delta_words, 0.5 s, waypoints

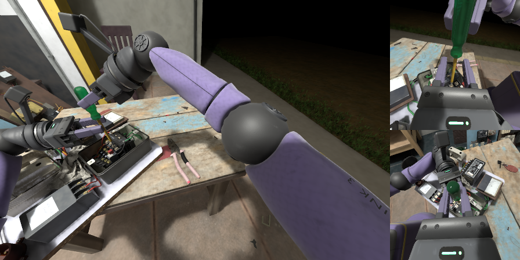R -232 145 255, -87 49 -9, -9 2 100, 20. L -244 214 252, 94 0 35, 35 0 -94, 30. Camera 934, 0 68 74, 100 0 0

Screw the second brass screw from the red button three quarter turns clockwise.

R right 1 down 4 tipaway 0 close 20 L right 0
